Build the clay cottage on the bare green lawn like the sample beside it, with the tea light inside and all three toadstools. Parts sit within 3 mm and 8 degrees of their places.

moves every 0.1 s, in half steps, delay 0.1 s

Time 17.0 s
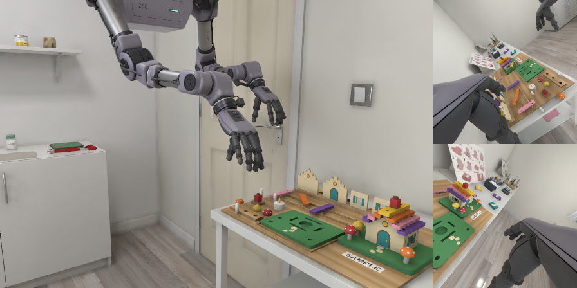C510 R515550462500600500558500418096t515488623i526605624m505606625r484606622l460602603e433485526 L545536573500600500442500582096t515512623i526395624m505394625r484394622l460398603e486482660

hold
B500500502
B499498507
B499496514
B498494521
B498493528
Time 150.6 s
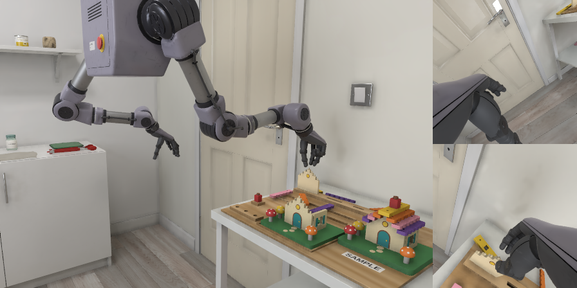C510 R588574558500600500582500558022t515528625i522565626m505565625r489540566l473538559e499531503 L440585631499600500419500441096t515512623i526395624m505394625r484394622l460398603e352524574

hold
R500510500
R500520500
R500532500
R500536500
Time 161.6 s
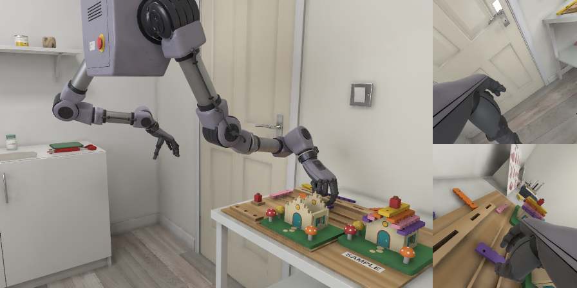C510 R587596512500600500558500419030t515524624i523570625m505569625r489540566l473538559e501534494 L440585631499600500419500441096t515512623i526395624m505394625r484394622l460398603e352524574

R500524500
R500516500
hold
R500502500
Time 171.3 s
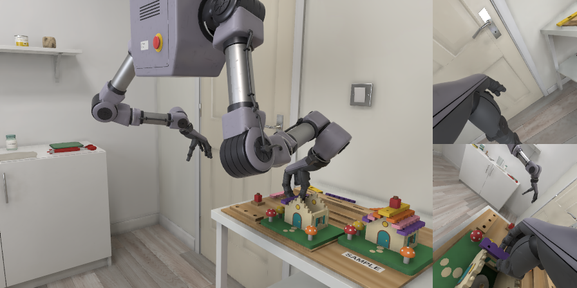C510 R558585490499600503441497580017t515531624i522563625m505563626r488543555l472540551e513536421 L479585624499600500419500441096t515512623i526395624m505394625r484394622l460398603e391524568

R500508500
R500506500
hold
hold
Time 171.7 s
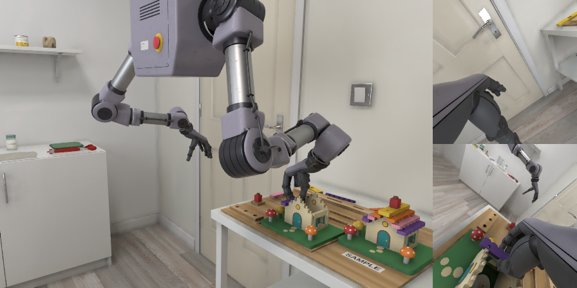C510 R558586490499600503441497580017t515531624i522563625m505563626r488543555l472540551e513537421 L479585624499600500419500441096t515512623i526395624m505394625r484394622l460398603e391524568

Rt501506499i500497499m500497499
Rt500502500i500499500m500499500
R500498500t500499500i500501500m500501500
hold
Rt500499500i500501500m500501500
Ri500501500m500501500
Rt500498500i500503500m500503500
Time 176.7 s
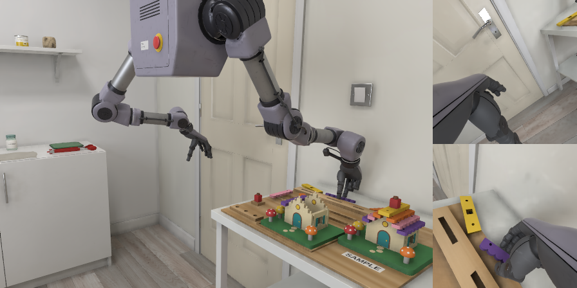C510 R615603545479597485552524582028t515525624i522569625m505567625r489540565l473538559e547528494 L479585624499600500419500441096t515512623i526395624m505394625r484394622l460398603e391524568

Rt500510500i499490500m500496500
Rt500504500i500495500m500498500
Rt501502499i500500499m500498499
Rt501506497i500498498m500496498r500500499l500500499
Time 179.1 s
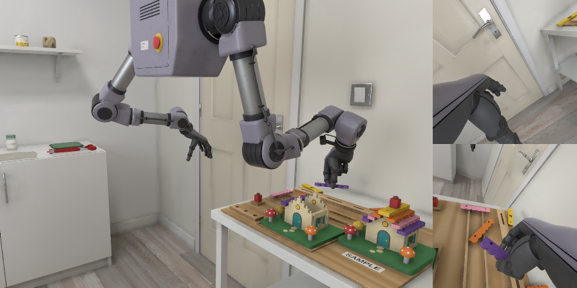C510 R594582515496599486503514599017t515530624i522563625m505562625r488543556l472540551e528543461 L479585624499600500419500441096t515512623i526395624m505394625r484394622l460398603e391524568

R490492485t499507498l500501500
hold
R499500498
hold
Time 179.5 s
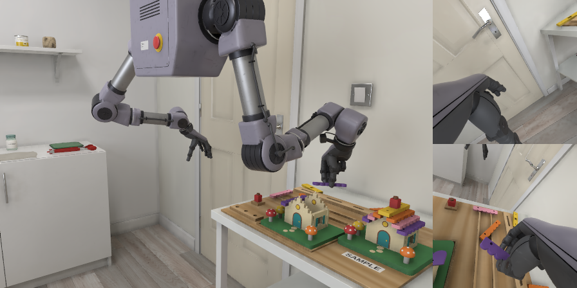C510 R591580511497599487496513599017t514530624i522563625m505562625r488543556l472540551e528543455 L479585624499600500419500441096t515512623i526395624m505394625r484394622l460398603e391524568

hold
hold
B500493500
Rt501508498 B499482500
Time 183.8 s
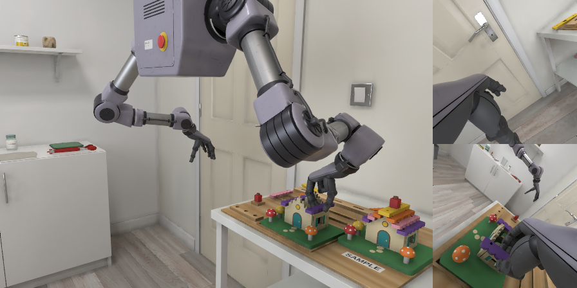C510 R571585471501600503439499579017t515530624i522563625m505562625r488543556l472541551e531523398 L483585619499600500419500441096t515512623i526395624m505394625r484394622l460398603e395524562

R500506500
R500508500
hold
hold
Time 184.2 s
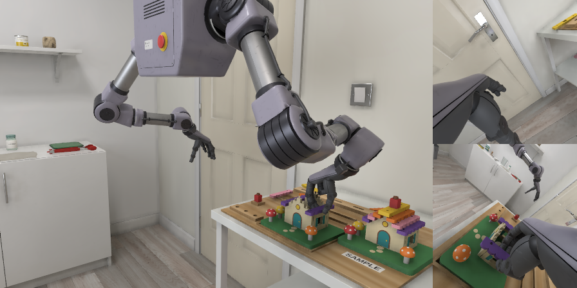C510 R571586471501600503439498579017t515530624i522563625m505562625r488543556l472541551e530524399 L483585619499600500419500441096t515512623i526395624m505394625r484394622l460398603e395524562

hold
Rt500506499i500498500m500497499
Rt500502500i500499500m500499500
Rt500499500i500500499m500501500
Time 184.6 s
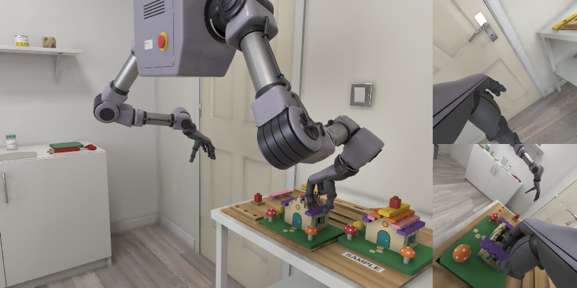C510 R571586471501600503439499579018t515530624i522563625m505562625r488543556l472541551e530524399 L483585619499600500419500441096t515512623i526395624m505394625r484394622l460398603e395524562

Ri500501500
Rt500499500i500501500m500501500
Ri500501500m500501500
R500498500t500498500i500502500m500502500
hold
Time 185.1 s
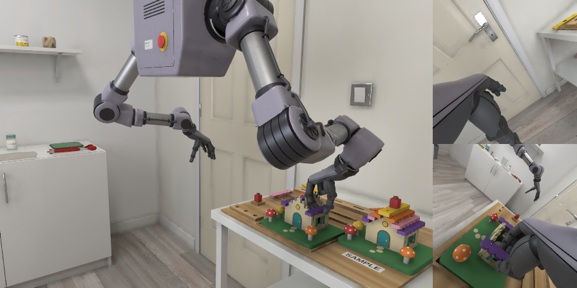C510 R571586471501600503439499579021t515528624i522564625m505564625r488543556l472541551e530524399 L483585619499600500419500441096t515512623i526395624m505394625r484394622l460398603e395524562

Rt500499500m500502500r500499503l500499502
R500494500t500497500i500503500m500504500r500498506l501498505
R503486500i500503500r500498507l501497506
R514468501498508501500r500499505l500498505
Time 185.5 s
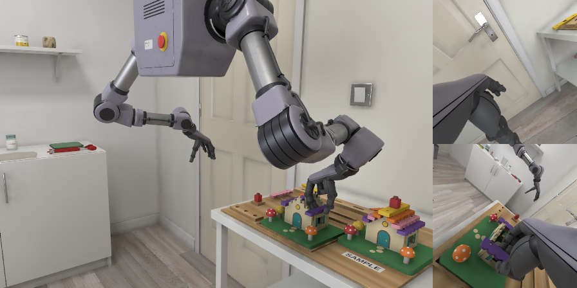C510 R571585471501600503439499579027t515526624i522567625m505567625r488541561l473539554e531523398 L483585619499600500419500441096t515512623i526395624m505394625r484394622l460398603e395524562

R534454503498522501500m500501500r500499504l500500504
R565460505500542500500i500501500l500500502
R590478508500560500500
R598490511500568500500
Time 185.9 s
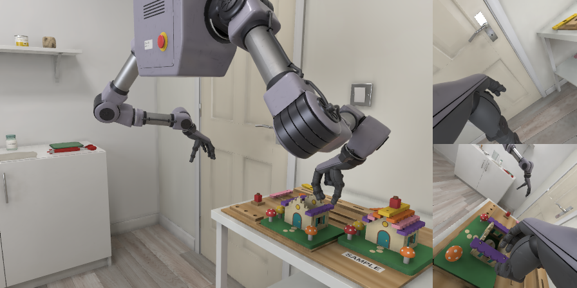C510 R578578472501600502452499588030t515524624i522569625m505569625r489540565l473538559e538516393 L483585619499600500419500441096t515512623i526395624m505394625r484394622l460398603e395524562

R598496511500574500500
R590500508500572500500l500500501
R587500507500574500500
R583500508499572498500
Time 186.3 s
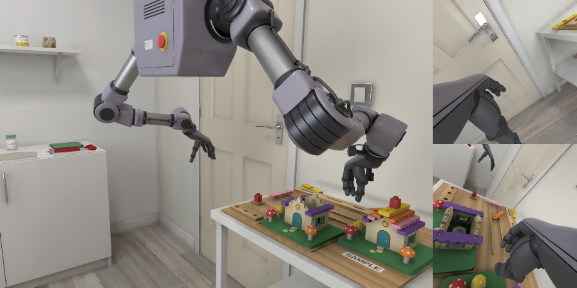C510 R598576474501600501500499600030t515524624i522569625m505569625r489540566l473537559e541517395 L483585619499600500419500441096t515512623i526395624m505394625r484394622l460398603e395524562

R583500508499572498500
R589504509499574498500
R589512509499574498500
R583536508500574500500
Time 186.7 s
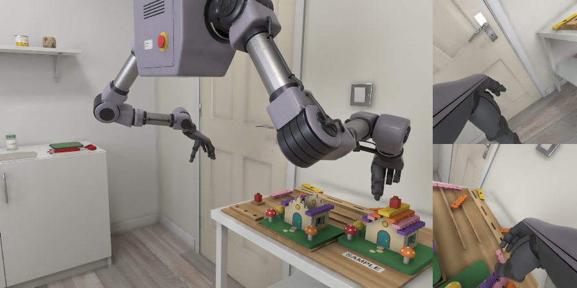C510 R618576476500600500554500584030t515524624i522569625m505569625r489540566l473537560e540529410 L483585619499600500419500441096t515512623i526395624m505394625r484394622l460398603e395524562

R575558508500570500500
R549572506499558498500
R522570505497540500500
R504552502497522500500
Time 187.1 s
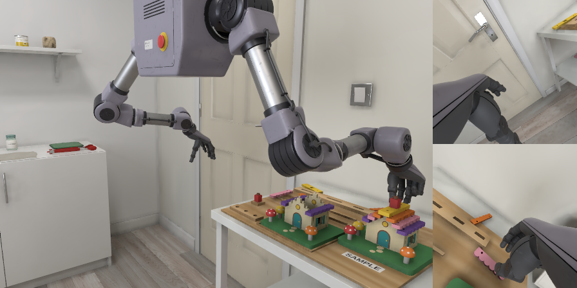C510 R631586477499600501583500555030t515524624i522570625m505569625r489540566l473537560e539536425 L483585619499600501419500441096t515512623i526395624m505394625r484394622l460398603e395524562

R500530500
hold
hold
hold
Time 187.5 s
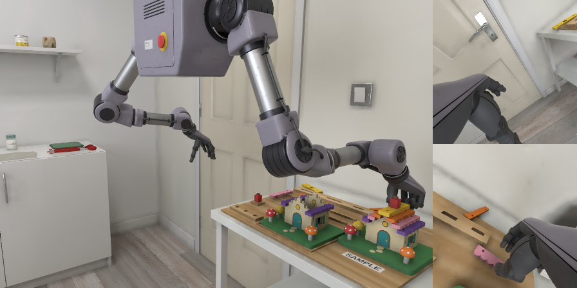C510 R631593477500600500588500547030t515524624i522570625m505569625r489540566l473537560e537539431 L483585619499600500419500441096t515512623i526395624m505394625r484394622l460398603e395524562

hold
R498510501
R498520501500500497500
R498532501
R500536500
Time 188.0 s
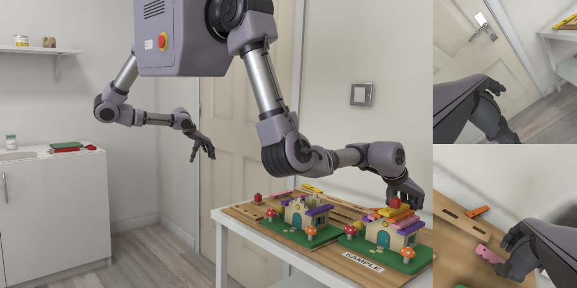C510 R631596477501600500588499547030t515524624i522570625m505569625r489540566l473537560e536539432 L483585619499600500419500441096t515512623i526395624m505394625r484394622l460398603e395524562

R500532500
R500524500
R500516500
R500510500
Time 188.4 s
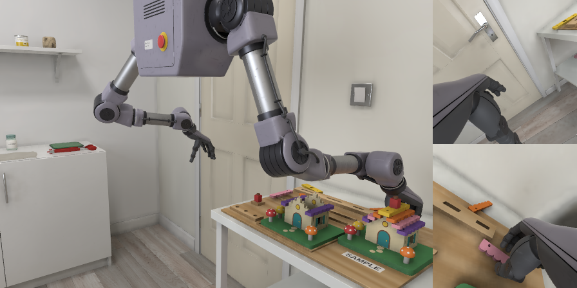C510 R631602477501600500588499547030t515524624i522570625m505569625r489540566l473537560e536540434 L483585619499600500419500441096t515512623i526395624m505394625r484394622l460398603e395524562

R500506500
hold
R499506498
Rt501502500
Ri500499500m500498500
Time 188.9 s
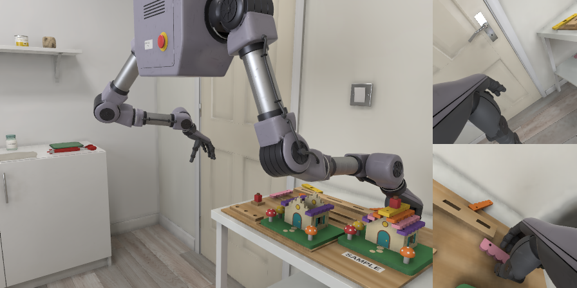C510 R631602477501600500588500547031t515523624i522569625m505569625r489540566l473537560e536540434 L483585619499600500419500441096t515512623i526395624m505394625r484394622l460398603e395524562

R499504498t500506500i500495500m500495500
Rt500509500i499492500m500492500
Rt500512500i499490500m500495500
R500504500t500507499i500495500m500495500
R500504500t500509499i500496500m500496500
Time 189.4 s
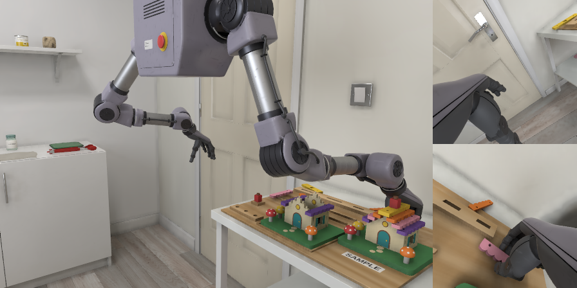C510 R631602477500600500588500547021t515525626i522561625m505562625r489540566l473537560e536540434 L483585619499600500419500441096t515512623i526395624m505394625r484394622l460398603e395524562

Rt500507499i500499500m500499500
Rt501512497i500497499m500499499r500500499l500500498
Rt501515496i500496498m500498498r500500497
Rm500497498l500500497
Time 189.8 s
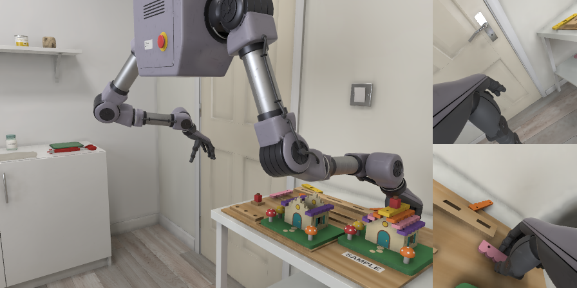C510 R631602477500600500588500547018t515527625i522559625m505560625r489540565l473538559e536540434 L483585619499600500419500441096t515512623i526395624m505394625r484394622l460398603e395524562

Ri500495498m500496498r500500497
Rm500496499r500500497l500500498
Rl500500498
Rr500500497l500500498
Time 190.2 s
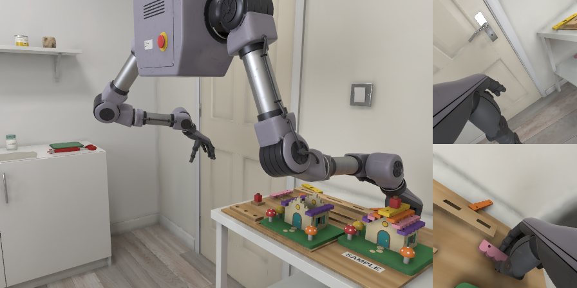C510 R631602477500600500588500547017t515528625i522559625m505560625r489540561l473538556e536540434 L483585619499600500419500441096t515512623i526395624m505394625r484394622l460398603e395524562

hold
R500498500i500495499r500501497l500501498
R500490500
R500464500500490500500
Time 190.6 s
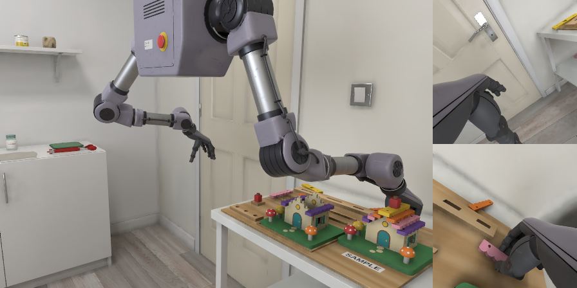C510 R631602477501600500588500547017t515528625i522560625m505560625r488540558l473538554e536540434 L483585619499600500419500441096t515512623i526395624m505394625r484394622l460398603e395524562

R500436500500476500500r500501499l500501498
R490408498501458502500
R475396498500442503500
R448408497500432503500i499494498r500502499l500501499
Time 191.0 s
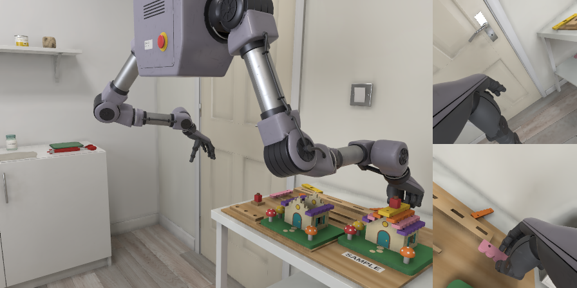C510 R630590477501600500580499560017t515528625i522560625m505560625r488541556l472539552e539537426 L483585619499600500419500441096t515512623i526395624m505394625r484394622l460398603e395524562

R422432498500428503500
R401460497501426504500
R395478497500426506500
R395490497500426506500
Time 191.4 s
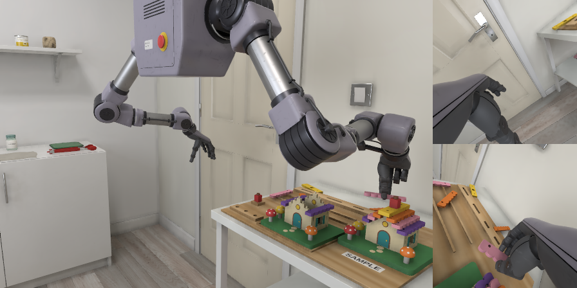C510 R613575476500600499536501593017t515528625i522560625m505560625r488543555l472540551e542523403 L483585619499600500419500441096t515512623i526395624m505394625r484394622l460398603e395524562

R399494499500428503500
R395494497500426503500
R390494496498426504500
R384496496498430504500
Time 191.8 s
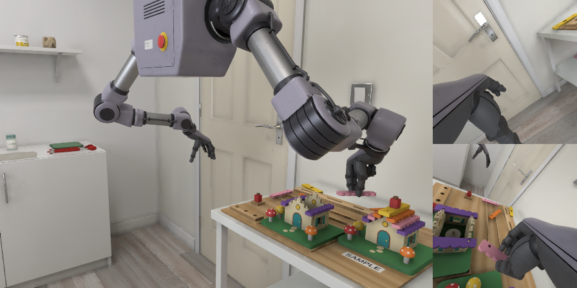C510 R595574476500600498491502600017t515528625i522560625m505560625r488543555l472540551e542518397 L483585619499600500419500441096t515512623i526395624m505394625r484394622l460398603e395524562

R384502496498434504500
R402516496500448503500
R432528497498466501500
R465528498498482501500
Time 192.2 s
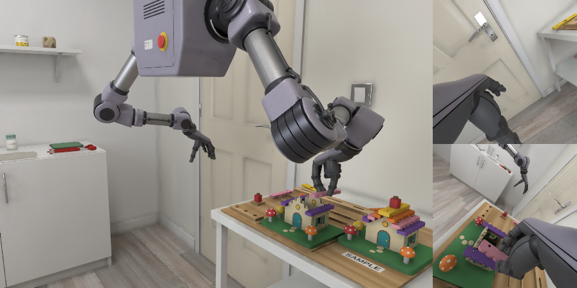C510 R571575474500600497447503585017t515528625i522560625m505560625r488543555l472540551e531524399 L483585619499600500419500441096t515512623i526395624m505394625r484394622l460398603e395524562

R487518500
R500508500
hold
hold
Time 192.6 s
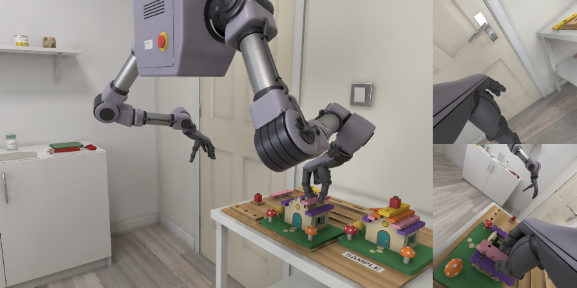C510 R569578474500600496442503582017t515528625i522560625m505560625r488543555l472540551e529526401 L483585619499600500419500441096t515512623i526395624m505394625r484394622l460398603e395524562

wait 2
R500500500501500502500
R500500500503500500500
R502502499506502500500
R502502496508502501500t502511498i499493498m500495498
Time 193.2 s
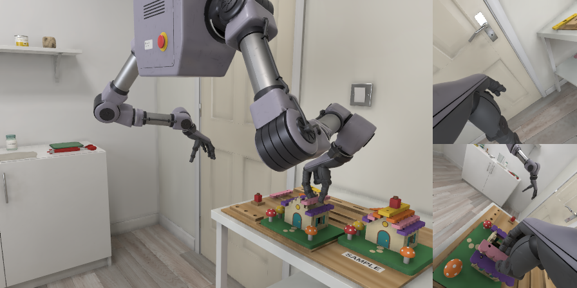C510 R569579475500600498443501582017t515528625i522560625m505560625r488543555l472540551e529525400 L483585619499600500419500441096t515512623i526395624m505394625r484394622l460398603e395524562

R502502496510502502500
R502502499508500501500
R500506500506500500500
R500508500
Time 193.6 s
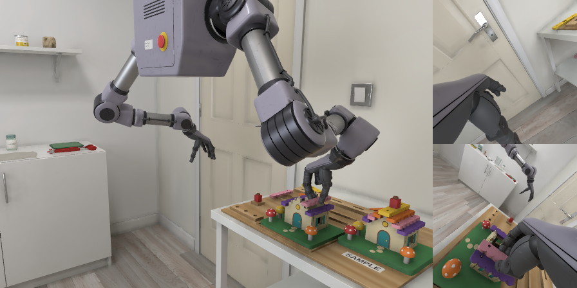C510 R569579474499600503443497582016t515528625i522560625m505560625r488543555l472540551e531522397 L483585619499600500419500441096t515512623i526395624m505394625r484394622l460398603e395524562

R500508500
R500506500
R500506500
R500506500
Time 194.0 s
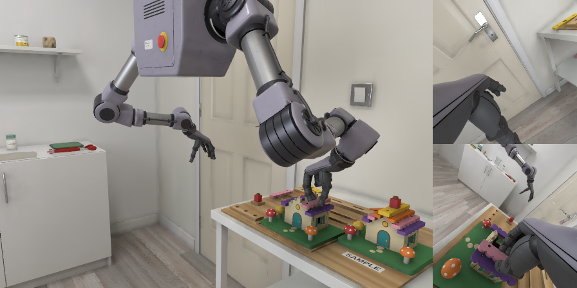C510 R569581474499600504443496582016t515528625i522559625m505560625r488543555l472540551e530522397 L483585619499600500419500441096t515512623i526395624m505394625r484394622l460398603e395524562

R500508500
R500508500
R500506500
hold
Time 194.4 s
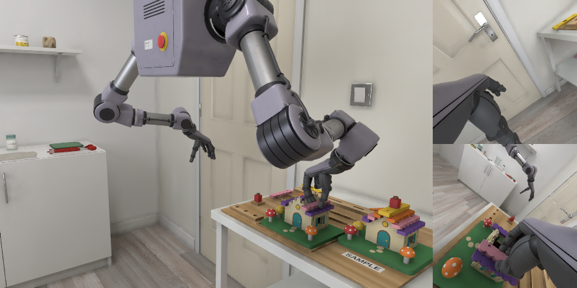C510 R569582474498600504443496582016t515528625i522559625m505560625r488543555l472540551e529524398 L483585619499600500419500441096t515512623i526395624m505394625r484394622l460398603e395524562

hold
R500502500497498500500
R498502501491496502500
R500502503490496503500
hold
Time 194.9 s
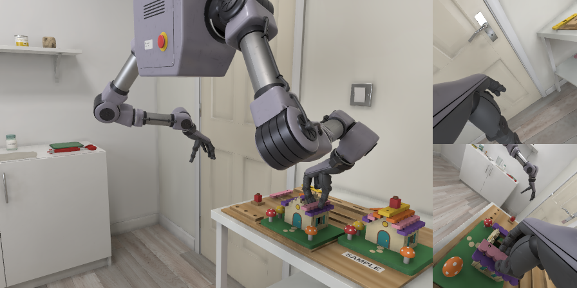C510 R569582474498600501442498582016t515528625i522559625m505560625r488543555l472540551e529525400 L483585619499600500419500441096t515512623i526395624m505394625r484394622l460398603e395524562

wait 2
Rt500506499i500497499m500498499
R500500500t500499500i500499500m500499500
Ri500501500m500501500
hold
Rt500500499i500501500m500502500
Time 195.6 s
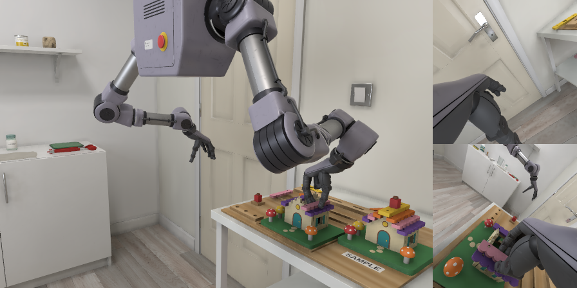C510 R569582474497600498442500581020t515526625i522561626m505561625r488543555l472540551e528527403 L483585619499600500419500441096t515512623i526395624m505394625r484394622l460398603e395524562

Rt500499500i500502500
Rt500495500i501505500m500505500
Rt500497500i501506500m500506500r500498504l500499504
Rt500503499i500502500m500501500r500497506l501497505
R500494500t500502499i500503500m500502500r500498507l501498506
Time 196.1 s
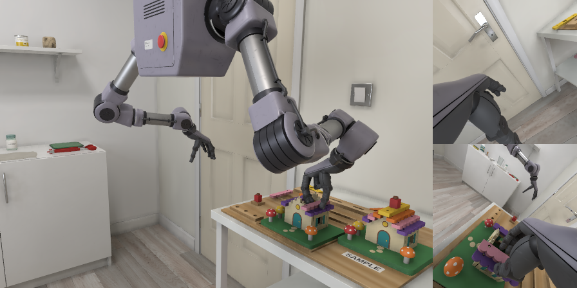C510 R569582474497600499442500581028t515523625i522566626m505566625r488542558l473539553e528527403 L483585619499600500419500441096t515512623i526395624m505394625r484394622l460398603e395524562

R500488500i500503500m500503500r500499506l500499505
R495474507t500499500m500504500
R487460519r500500503
R472468547502500499500
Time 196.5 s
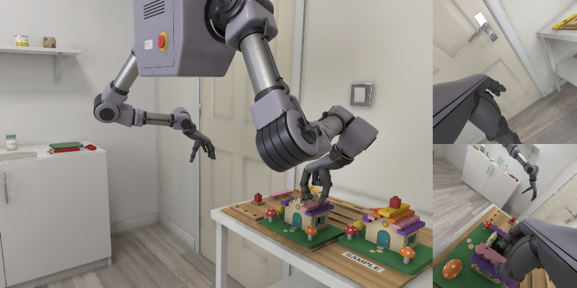C510 R568578475497600498442500581029t515525624i522569626m505569625r489540565l473538559e530526401 L483585619499600500419500441096t515512623i526395624m505394625r484394622l460398603e395524562

R455490577502500496500r500500501
R446504588502502496500
R452508577
R471506546
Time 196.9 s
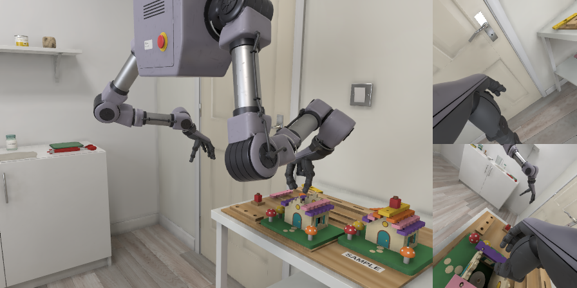C510 R559576490499600500442500582030t515524624i522569626m505569625r489540566l473538559e516538420 L482585619499600501419500441096t515512623i526395624m505394625r484394622l460398603e395524562

R487504524
hold
hold
R500500500
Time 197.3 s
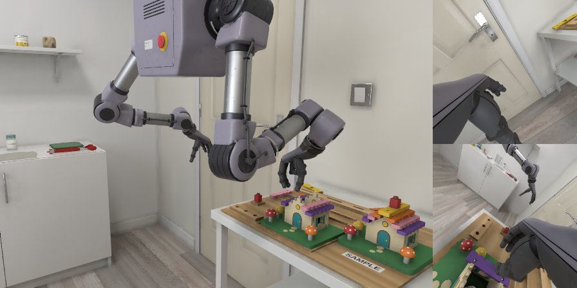C510 R556577495500600500442500582030t515524624i522569626m505569625r489540566l473538559e507543435 L483585619499600500419500441096t515512623i526395624m505394625r484394622l460398603e395524562

hold
hold
B503504500
B510512500
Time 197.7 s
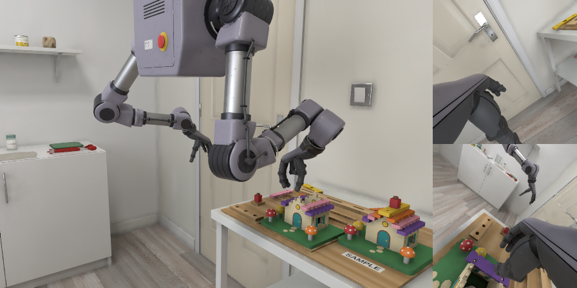C510 R556577495500600499442500582030t515524624i522569626m505569625r489540566l473538559e507543436 L483585619499600500419500441096t515512623i526395624m505394625r484394622l460398603e395524562

B519523500
B528534500
B535543500
B539547500
